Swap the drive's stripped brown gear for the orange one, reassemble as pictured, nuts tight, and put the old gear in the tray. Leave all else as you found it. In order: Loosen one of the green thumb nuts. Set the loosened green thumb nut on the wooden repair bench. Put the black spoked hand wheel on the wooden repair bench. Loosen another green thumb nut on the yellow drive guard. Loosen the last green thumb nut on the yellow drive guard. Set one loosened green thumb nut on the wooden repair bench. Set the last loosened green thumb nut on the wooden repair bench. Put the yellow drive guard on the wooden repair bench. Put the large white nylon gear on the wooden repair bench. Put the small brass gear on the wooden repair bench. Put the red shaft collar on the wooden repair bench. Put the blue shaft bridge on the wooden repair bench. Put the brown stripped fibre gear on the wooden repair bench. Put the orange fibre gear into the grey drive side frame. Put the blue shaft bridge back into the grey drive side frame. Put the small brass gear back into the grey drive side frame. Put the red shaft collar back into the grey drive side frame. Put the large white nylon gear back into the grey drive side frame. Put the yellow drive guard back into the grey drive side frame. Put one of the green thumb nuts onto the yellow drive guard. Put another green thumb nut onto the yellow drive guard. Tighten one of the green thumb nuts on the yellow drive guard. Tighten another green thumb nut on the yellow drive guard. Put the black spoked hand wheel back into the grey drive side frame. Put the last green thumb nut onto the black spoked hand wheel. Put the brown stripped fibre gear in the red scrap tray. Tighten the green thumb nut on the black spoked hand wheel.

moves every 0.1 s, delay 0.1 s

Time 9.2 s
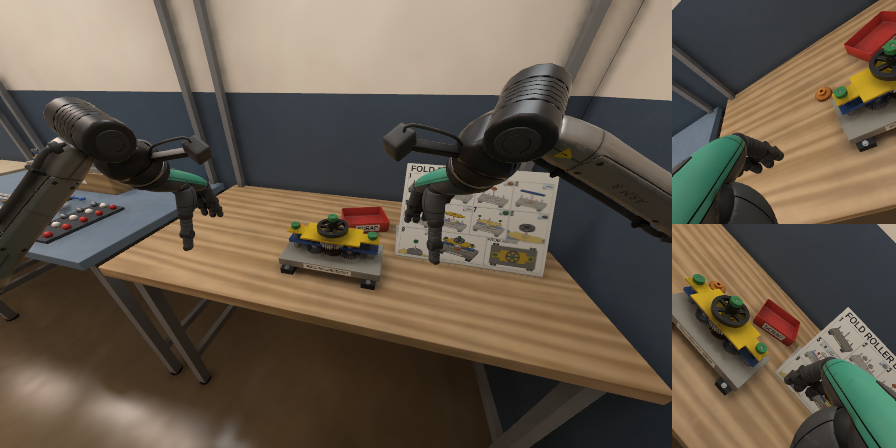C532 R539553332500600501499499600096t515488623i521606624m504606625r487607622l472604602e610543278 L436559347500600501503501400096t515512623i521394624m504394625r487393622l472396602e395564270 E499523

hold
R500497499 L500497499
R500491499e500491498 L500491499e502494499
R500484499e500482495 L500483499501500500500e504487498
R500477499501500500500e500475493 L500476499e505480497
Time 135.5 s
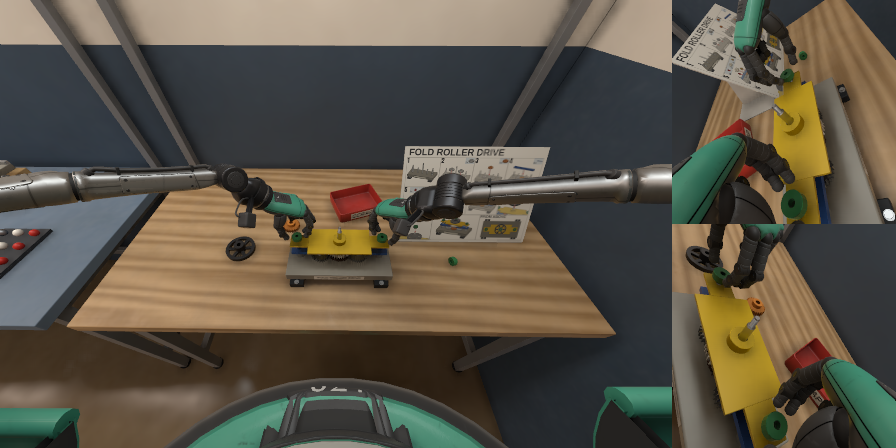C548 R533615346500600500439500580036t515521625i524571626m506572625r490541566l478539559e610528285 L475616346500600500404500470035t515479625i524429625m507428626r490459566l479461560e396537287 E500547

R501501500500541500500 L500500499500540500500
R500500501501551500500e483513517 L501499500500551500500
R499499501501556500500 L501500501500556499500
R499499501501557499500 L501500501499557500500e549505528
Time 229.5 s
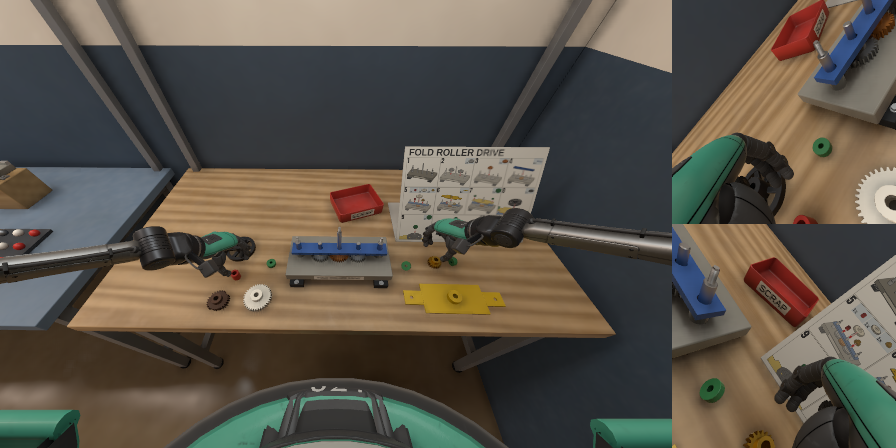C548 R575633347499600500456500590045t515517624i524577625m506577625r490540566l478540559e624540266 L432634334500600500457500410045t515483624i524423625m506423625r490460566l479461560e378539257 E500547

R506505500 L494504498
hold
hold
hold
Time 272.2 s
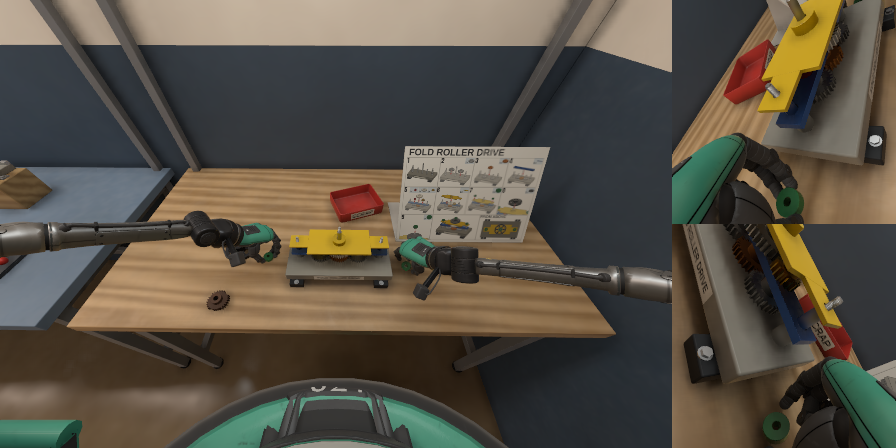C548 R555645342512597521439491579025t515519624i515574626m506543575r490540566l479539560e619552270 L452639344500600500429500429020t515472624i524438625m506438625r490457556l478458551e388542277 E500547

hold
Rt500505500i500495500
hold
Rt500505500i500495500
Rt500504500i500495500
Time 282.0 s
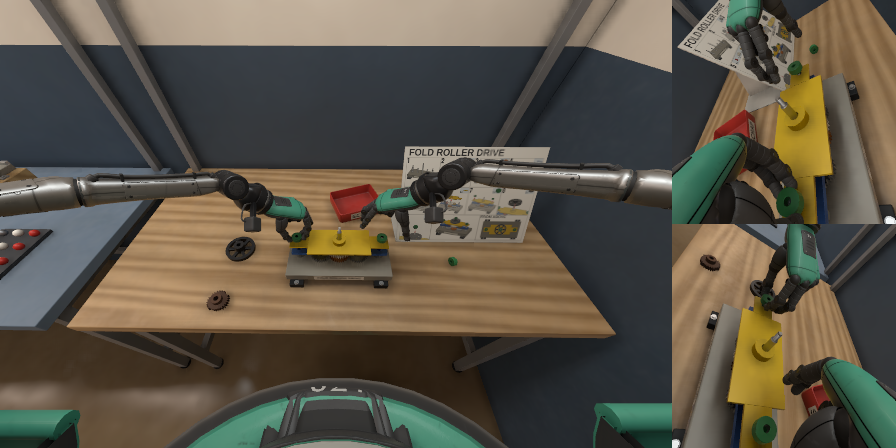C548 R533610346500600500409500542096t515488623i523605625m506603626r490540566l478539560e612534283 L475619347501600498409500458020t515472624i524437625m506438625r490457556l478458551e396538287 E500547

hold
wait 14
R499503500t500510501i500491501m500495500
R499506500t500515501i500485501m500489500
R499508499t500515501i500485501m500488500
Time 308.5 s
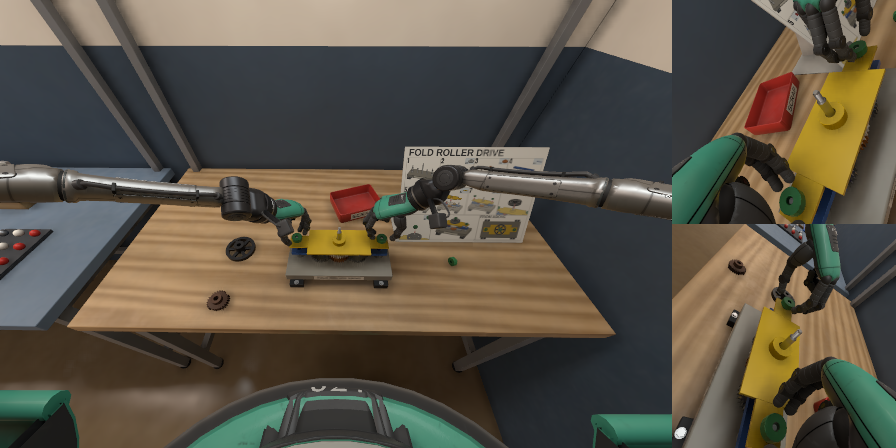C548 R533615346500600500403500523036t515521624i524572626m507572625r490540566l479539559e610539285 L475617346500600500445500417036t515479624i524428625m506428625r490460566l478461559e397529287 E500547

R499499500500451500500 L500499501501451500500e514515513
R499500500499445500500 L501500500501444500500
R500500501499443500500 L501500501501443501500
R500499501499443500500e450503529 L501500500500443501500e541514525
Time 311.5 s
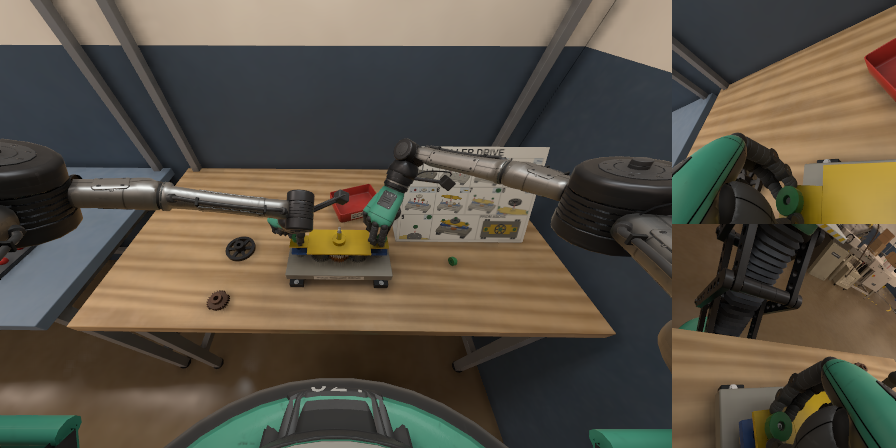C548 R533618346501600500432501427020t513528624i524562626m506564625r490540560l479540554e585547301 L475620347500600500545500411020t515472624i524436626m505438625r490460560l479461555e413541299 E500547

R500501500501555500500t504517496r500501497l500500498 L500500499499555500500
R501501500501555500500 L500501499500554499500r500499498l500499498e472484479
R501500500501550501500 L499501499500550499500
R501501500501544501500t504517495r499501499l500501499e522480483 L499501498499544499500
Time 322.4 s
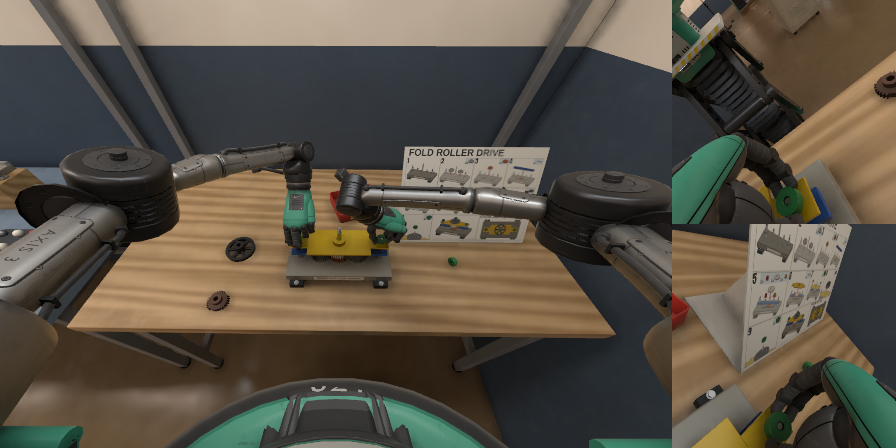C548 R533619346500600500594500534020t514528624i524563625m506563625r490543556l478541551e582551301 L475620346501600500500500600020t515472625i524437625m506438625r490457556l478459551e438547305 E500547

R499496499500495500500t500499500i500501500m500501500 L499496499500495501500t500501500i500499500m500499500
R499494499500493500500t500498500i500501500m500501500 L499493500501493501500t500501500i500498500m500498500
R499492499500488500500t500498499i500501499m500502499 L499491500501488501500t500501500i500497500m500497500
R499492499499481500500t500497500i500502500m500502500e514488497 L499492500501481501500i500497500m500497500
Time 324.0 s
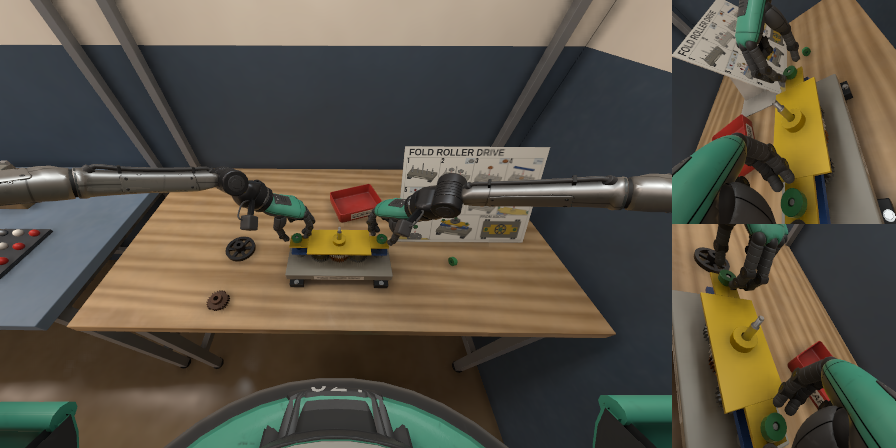C548 R533616346501600500429501570035t515522625i524572625m506572625r490540566l478539559e611531284 L474617346500600500409499458035t515478624i524428625m507428625r490460566l478461559e397534287 E500547

R500500501500473501500e500516500 L500499499500473500500e500489500
R500499501500472501500e501524499 L501499500500472500500
R500500499499472500500e498530500 L500500500500472500500
R499500499499472500500 L500500501501471500500
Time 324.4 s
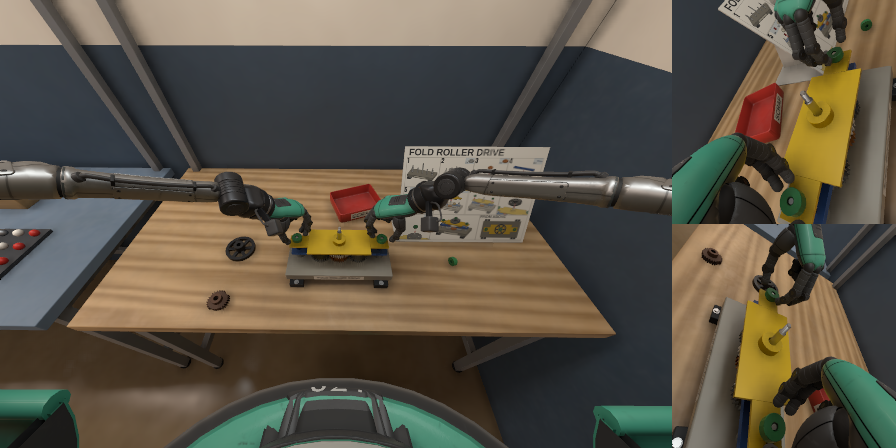C548 R533615346500600500407500538035t515522625i524572625m506572625r490540566l478539559e611535285 L475617346500600499432499426035t515478624i524428625m507428625r490460566l478461559e396528287 E500547

R499500500500467501500 L500499501501467500500
R499501500500456501500 L500500501501456500500
R500500500500447500500 L501499501501447500500e520517517
R500500501500444500500 L501499501501443501500
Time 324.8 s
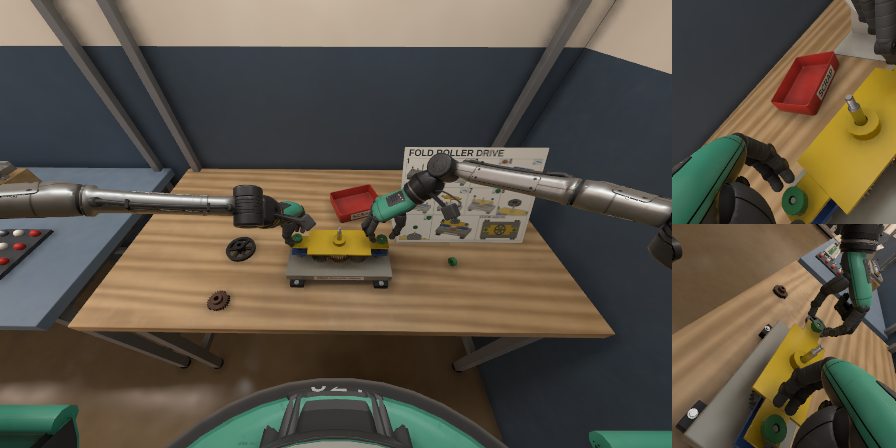C548 R533616346500600500401500484035t515522625i524572625m506572625r490540566l478539559e606545289 L475617346501600500481500402035t515478624i524428625m507428625r490460566l478461559e397535288 E500547

R500499501500443500500 L501499501500443501500e539513527
R500500500499443500500 L501500500500443501500
R500499500500443499500e447495525 L501500499500443501500e544515523
R500499500500443499500 L500500498499443501500
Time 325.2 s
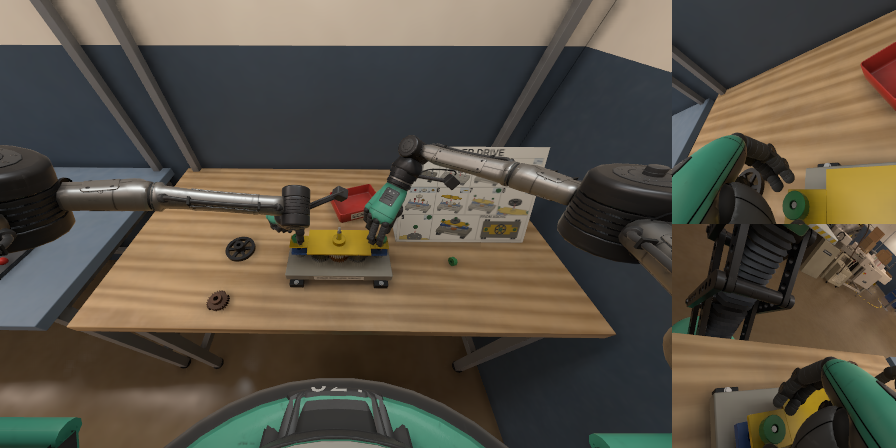C548 R533616346498600500444499417035t515522625i524572625m506572625r490540566l478539559e588548300 L474617347501600501559500419035t515478624i524428625m507428625r490460566l478461559e411541297 E500547

R500500501500450498500 L500502498499451501500
R501507500500469498500 L501508498499470501500
R501510501501487498500 L501511499499487501500
R502507500 L501507499
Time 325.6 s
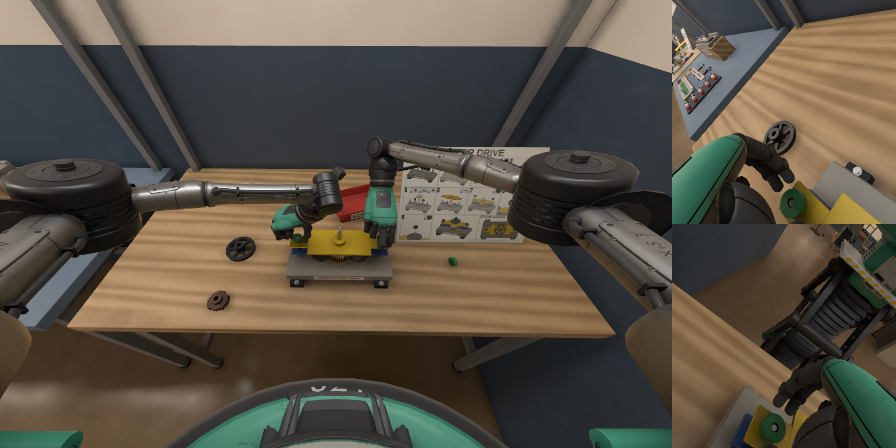C548 R533618346499600499499499400035t515522625i524572625m506572625r490540566l478539559e572547305 L475619346500600500593500464035t515478624i524428625m507428625r490460566l478461559e425548302 E500547

R501502500
hold
hold
Rt500506500i500495500m500495500 Lt500496500i500504500m500504500
Lt500495500m500505500
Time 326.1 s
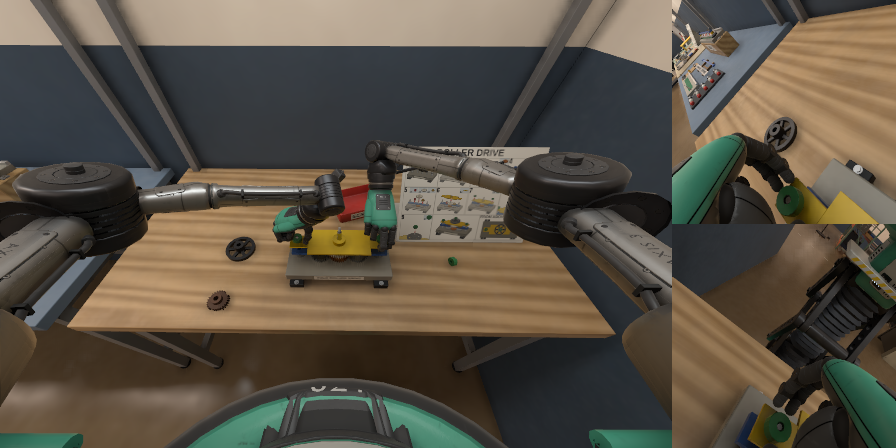C548 R533619346500600500500500400035t515522625i524572625m506572625r490540566l478539559e571548305 L475620346500600500594500466035t515478624i524428625m507428625r490460566l478461559e426550302 E500547

R500500500t500506500i500495500m500495500 Li500504500
Rt500501500i500494500m500495500 Lt500496500i500504500m500505500
Ri500495500m500495500 Lt500496500i500504500m500505500
Ri500494500m500495500 Lt500496500i500504500m500505500
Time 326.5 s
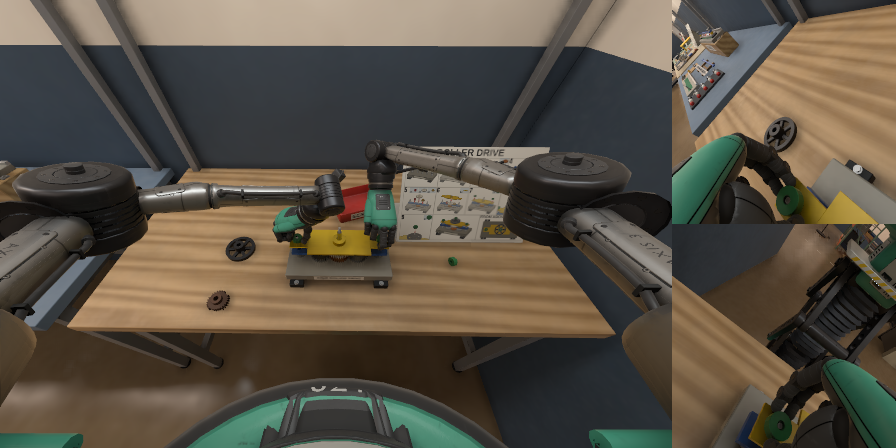C548 R533619346500600500500500400024t515526625i524565626m506565625r490540566l478539559e571548305 L475620346500600500594500466024t515473624i524433625m507435625r490460566l478461559e426550302 E500547

Rt500502500i499499500m500499500 Lt500499500i500501500m500501500
Rt501509498i499497499m500498499r500500499 Lt500492498i499503499m500503498r500500499l501500499
Rt501516496i498494498m500495498r500500497l501500498 Lt501486496i499506498m499506497r500500497l501500497
Rt502520494i499491497m500492497 Lt501482495i499508498m499508497
R500500500500508500500r500500497l501501497e504497500 L500500500500508500500t502484495r500500497e495494500
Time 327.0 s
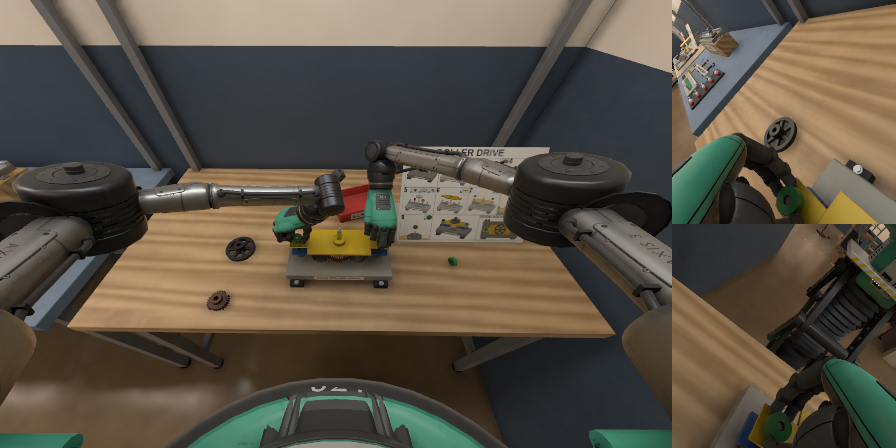C548 R533619346500600500500500400021t515527625i524563626m506564625r490540565l479539559e571548305 L475620346500600500594500466021t515472624i524435625m507436625r490460565l479461558e426550302 E500547

R500500499500528500500i499490497m499491497r500500497 L499500500500528500500t502483495i499509498m500508497r500500497l500500498
R500500499501546500500r500500497l501500498 L499500500500546499500l500500498
R500500499500554500500r500500497l500500498e545502485 L499500500500554499500r500500497l500499498e461481486
R500501500500555500500 L500500500500555500500r500500497l501499498
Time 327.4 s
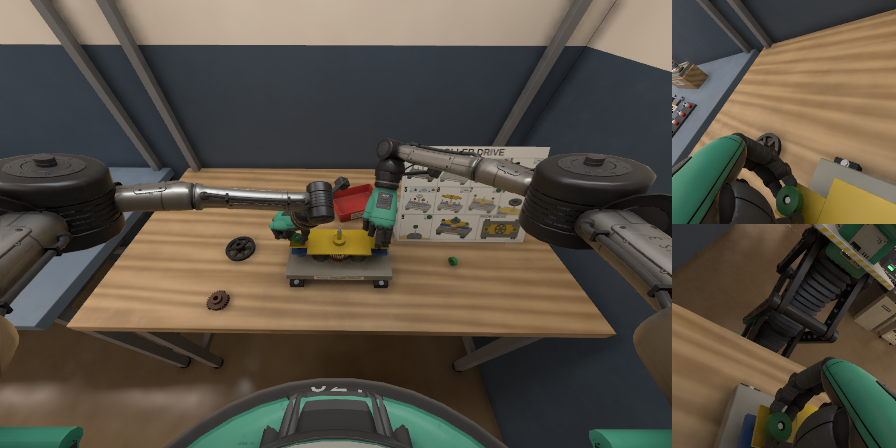C548 R533619346500600500465501406019t515528624i525562625m506563625r490540561l479540556e578548303 L474620346500600500576500435020t516471624i524435625m506437625r490460561l479461555e419546301 E500547

R500501500500555500500t502519495r500501497l500500498e550497476 L500500500500555500500e462483478
R501500500501556501500 L500500500500555499500t500483495r500499497l500499498
R501501500501556501500r500501498l500501498 L500500500500555499500e468485477
R501501500501553500500 L500501499500553499500
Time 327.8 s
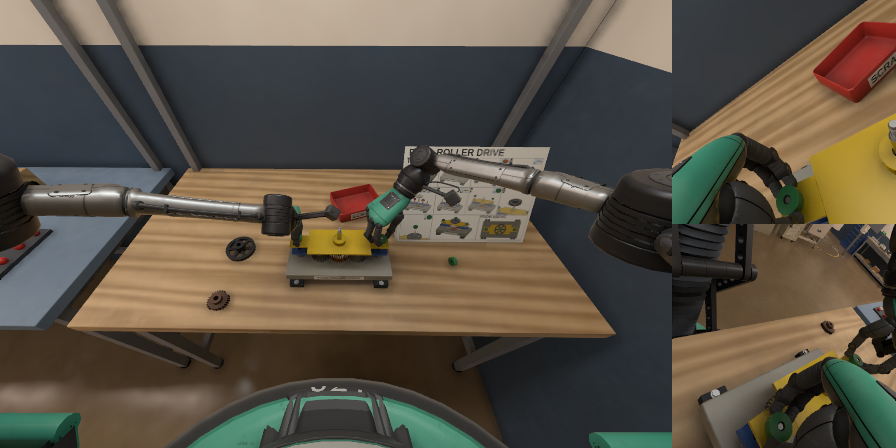C548 R533619346501600500409501459019t514528625i525562625m506563625r491541558l479540554e598547295 L475620347499600500507500400020t516471624i524435625m506437625r491460558l479459553e403539293 E500547

R501500500501547500500t503519494r499501498l500501498e527485479 L500501499499547499500r499499499l500499499
R501501500501542500500e519479486 L500502498499542499500e501473498
R501501500501536500500 L500501498499536499500
R501500499501528501500m500492496r500502499l500501499e505489496 L500501498499528500500r500498499e512475507
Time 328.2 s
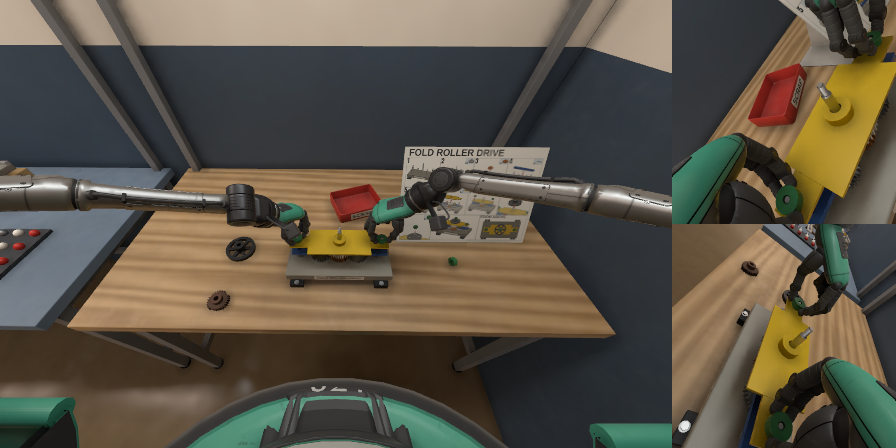C548 R533619346501600500404501527019t514528624i525562625m506563625r490541556l478541551e610541286 L475620347500600500441500419020t515471624i524435626m506436625r490459557l478458552e398530288 E500547

R502500499501523500500e504485497 L500501499499523500500e505494504
R501500499500521500500e500483501 L500501499500521500500
R501500499500521500500 L500501499500521500500e491528495
R500501499500523499500 L501501498499524500500e491537494
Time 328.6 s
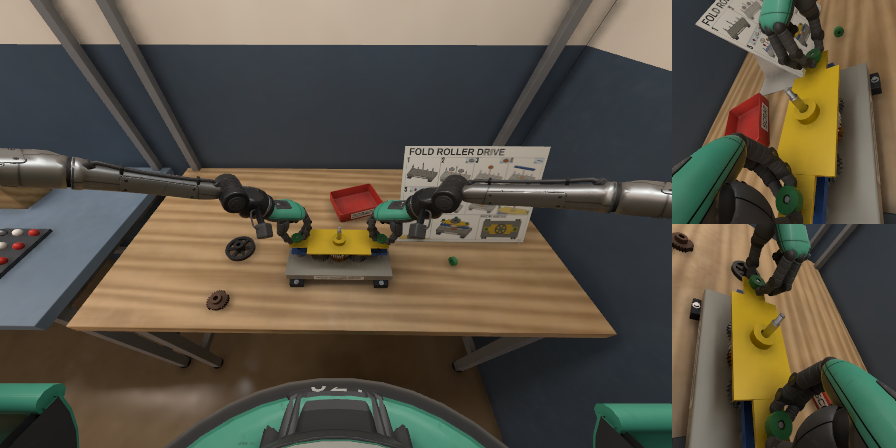C548 R533618346500600500420500560019t514529624i525563626m506564625r490543555l478542551e611534284 L475619347500600501416500445020t515470624i524435626m506436625r490457556l478458551e400526289 E500547

R500501499500529499500t503517495 L501501498499529500500e497540497
R500501499500534500500 L501501498499534499500e504537501
R500500499500539500500 L500501498499539499500
R500500499500547499500 L500501498499547500500
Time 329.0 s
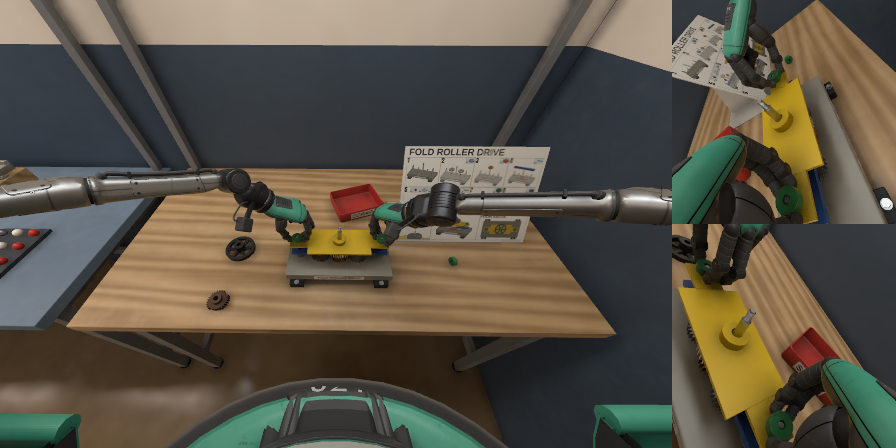C548 R533619346500600500450500586019t514529624i525563626m506564625r490543555l478542551e612536284 L475620347500600501402500482020t515471624i524435625m506436625r490457556l478458551e398541288 E500547

R500500499500553499500e477515520 L500500498499553500500
R500500499501555499500 L501500498499555500500
R500500500501555499500 L501500498499555500500
R500500499500555499500e459517525 L500500498500555501500e552501522
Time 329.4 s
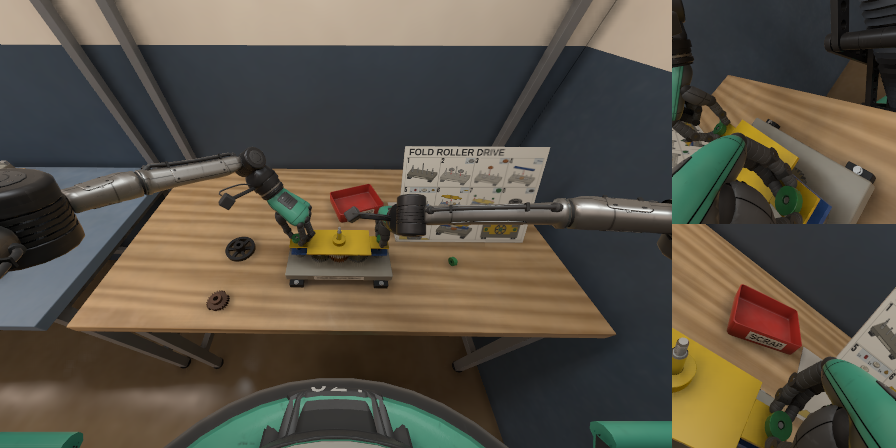C548 R533619346499600500519500598019t515529624i525562626m506563625r490543555l478542551e604543290 L474620347501600501414500552020t514471624i524436625m506436625r490457556l478458551e412548297 E500547

R500499499499555499500 L500500498500555501500e553495519
R499499499499555499500 L500500498500555501500
R499499499499547498500t504518495i497490497 L500500499500547501500e539495509
R499499498499527498500 L500500499500527502500
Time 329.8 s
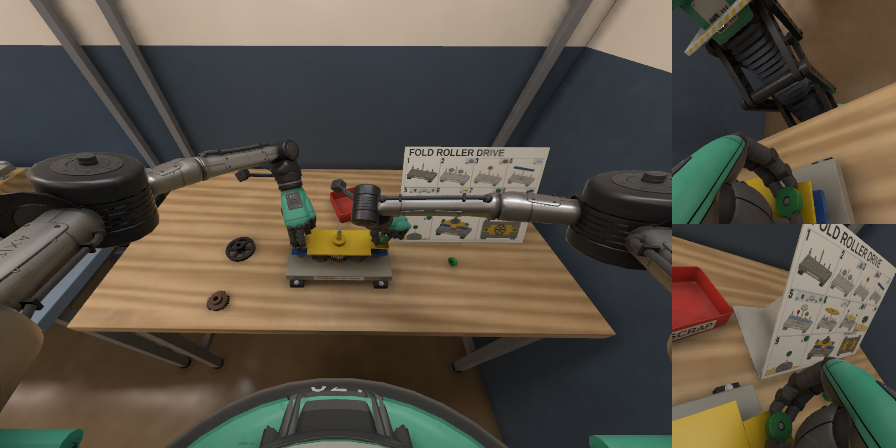C548 R533619346499600501583501556019t514528624i525562625m506563625r490543555l478542551e588550299 L475620346501600500477500597020t514472624i524436625m506437625r490457556l478458551e432547304 E500547

L499500499500509502500
hold
hold
hold
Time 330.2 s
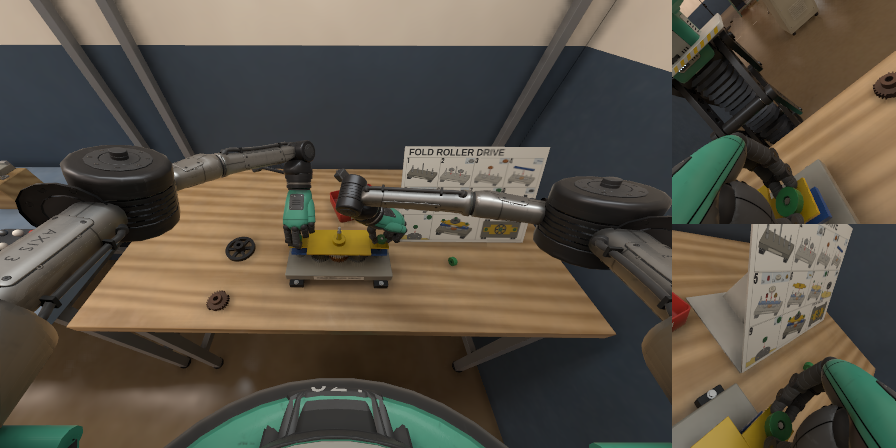C548 R533619346500600500594500535020t516528624i523563626m506563625r490543555l478542551e582553300 L475620346500600500500500600020t515472624i524436625m506438625r490457556l478458551e438546305 E500547

Rt502515496i499491497m500493498 L499500499500499500500t501485496i499506498m500505498
R499499499500498500500t501506499i499496499m500497499 L499499499500497500500t500494498i499503499m500502499
R499497499500496500500t500499500i500501500m500501500 L499496499500495501500t500501500i500499500m500499500
R499494499500493500500 L499493499501493501500t500501500i500499500m500499500
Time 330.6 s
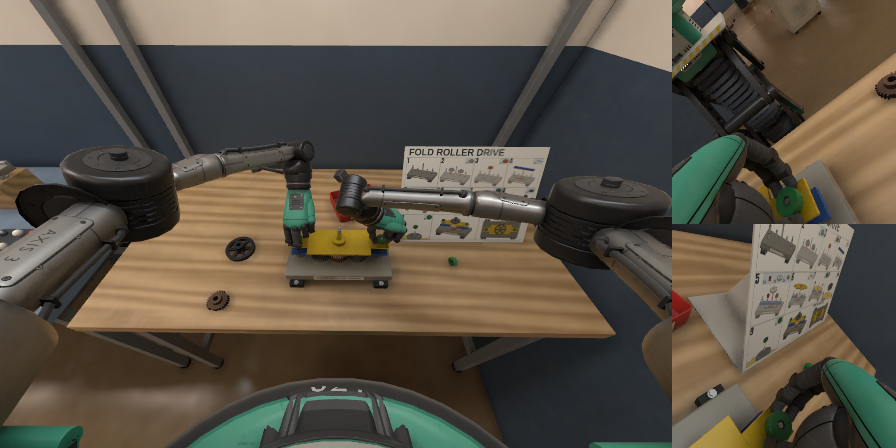C548 R533619346500600500593500536021t516528625i524564626m506564625r490543555l478542551e583553300 L475620346500600499498501600021t515473624i524436625m506437625r490457556l478458551e438546305 E500547

R499492499500488500500t500498500i500501500m500502500 L500491499501488500500t500501500i500498500m500498500
R499491499500481501500t500498500i500501500 L499491500500481500500t501501500i500497500m500498500
R500494500500466501500t500496500i499504500m500504500e525484492 L499495500500466500500t501503500i500495500m500495500
R500498500500452500500t499495500i499507499m500506499r500499502l500499501e535481486 L500499499500452500500t500504500i500494500m500493500r500501502l500500503e458499489
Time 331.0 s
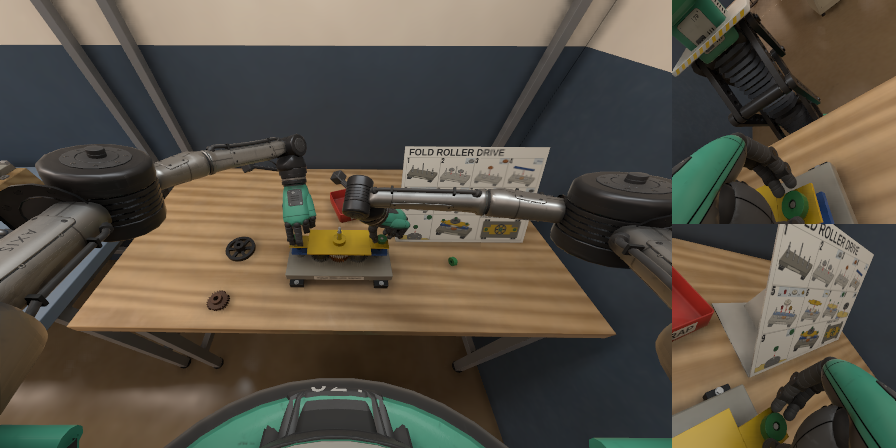C548 R533616346500600500583500556025t516526625i524566626m506566626r490543555l478542551e587551300 L475617346500600500476500597026t515475625i524434625m506435625r490457556l478458551e433546305 E500547

R500500499500445500500i500506499r500498506l501498505 L500500500500444500500t500503500r500502506l501502505
R500500499499443501500m500503500r500496506l500498504e541484474 L499499500501443500500r500502504l501503504e446496478
R501500499499443501500i501500500r500498506l501499506 L499499500501442500500r500502506l501502504
R501500499500444501500r500499504 L500499500501443499500r500501505l500500503e453490473
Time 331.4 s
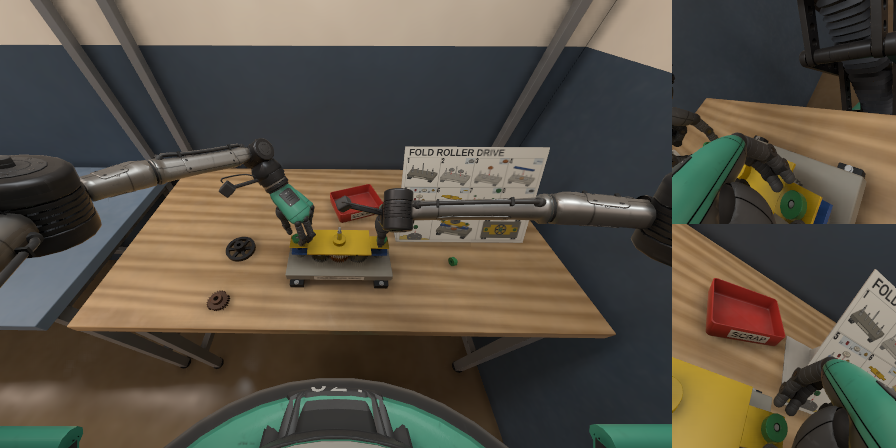C548 R533616346501600499518501598036t515522625i524572625m506572625r490540561l478540555e602544292 L475617346499600500414499551035t515478625i524428625m506429625r490459561l479460556e415545299 E500547

R501500499500448501500r500501504l501499504e525485478 L500500499501447499500l500500503
R501500500500451501500r500500502l500500502e513481488 L500500500501451499500
R502499501500458502500r500500502 L500499500501458499500r500500501e483477487
R502499502500468502500l500500501 L500500500500467499500
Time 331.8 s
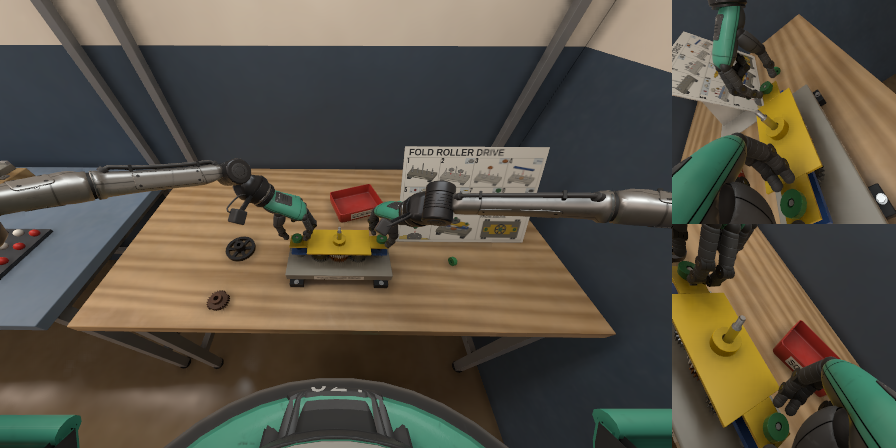C548 R532616346501600500447501585036t515521625i524572625m506572625r490540565l479539559e611537284 L474617347499600500402499480035t515479625i524428625m506428625r490460565l479461559e399540289 E500547

R502499502500474501500 L500500500500473500500l500500501
R501500501500475501500 L500500500501475500500e504475503
R501500501500476500500 L500499500501475500500
R500500501500475500500e499515501 L499499499500475500500
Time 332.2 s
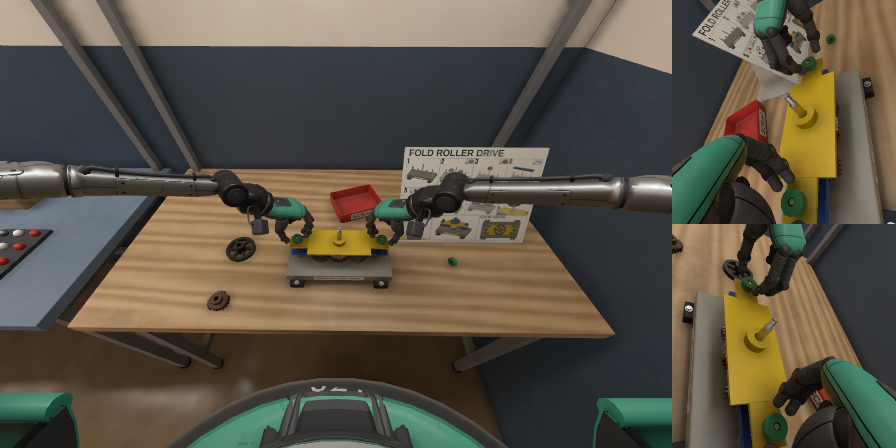C548 R533616346500600500419500558036t515521625i524572625m506572625r490540566l479539560e611533284 L475617347500600500418500443035t515479625i524428625m506428625r490460566l479461560e397530288 E500547

R499500500500474500500 L500500499500474500500
R500500499499473501500 L500500500500473500500
R499499500500473501500 L501499501501473500500
R500500500500466500500 L500499501501466500500e504515504
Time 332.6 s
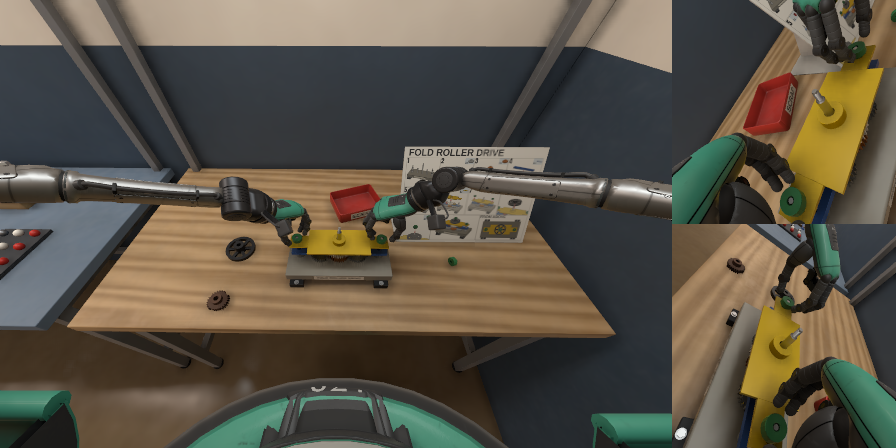C548 R533616346500600500403500524035t515521625i524572625m506572625r490540566l479539560e610539285 L475617346500600499444499417035t515479625i524428625m506428625r490460566l479461560e397529287 E500547

R500500500500454500500 L500499501500454500500
R500500500499446500500e464511528 L501499501500446500500e524514519
R499500500499443500500 L501500500501443501500
R500499501500443500500 L501500500501443501500e539513526
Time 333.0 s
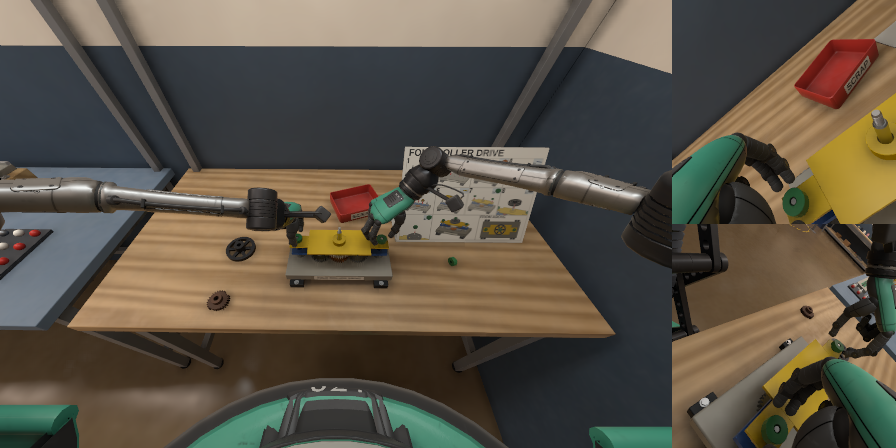C548 R533616346500600500409500459035t515521625i524572625m506572625r490540566l479539560e601544293 L475617346501600500507500400035t515479625i524428625m506428625r490460566l479461560e401535291 E500547

R500499501500443500500 L500500499500443501500
R500499500500443499500e448498522 L501500499499443501500e544516521
R500499500500443499500 L501500498499443501500
R501503501500456498500 L501504498499456501500
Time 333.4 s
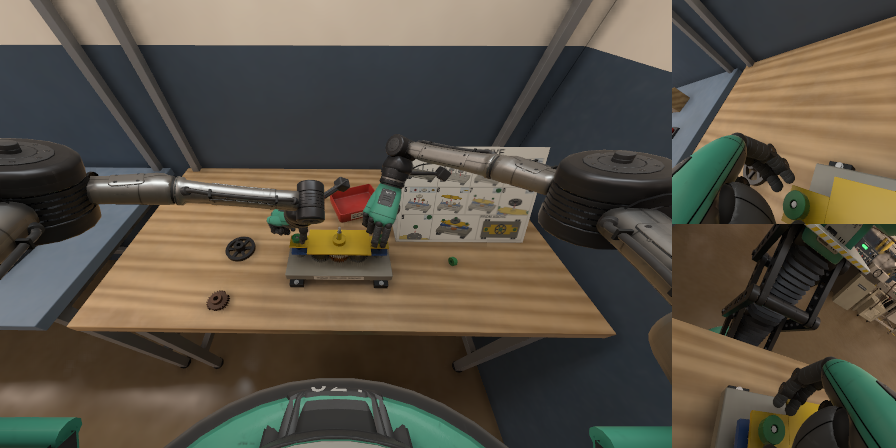C548 R532616346498600500468500405035t515521625i524572625m506572625r490540566l479539560e581546303 L475617347501600501578500438035t515479625i524428625m506428625r490460566l479461560e417541300 E500547

R501510500500476498500 L501510499499476501500
R501510500500491498500 L501510499499491500500
R501505500 L500505499
L500501499500500500500
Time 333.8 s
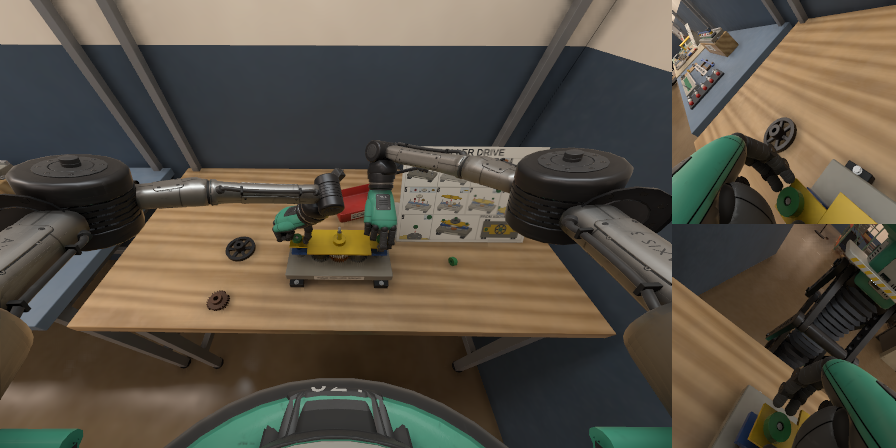C548 R533619346500600499500499400035t515521625i524572625m506572625r490540566l479539560e571547305 L475620346500600500594500466035t515479625i524428625m506428625r490460566l479461560e426547303 E500547

hold
Rt500501500i500499500 Lt500499500
Rt500506500i500495500m500495500 Lt500494500i500505500m500504500
hold
Rt500506500i500495500m500495500 Lt500495500m500504500
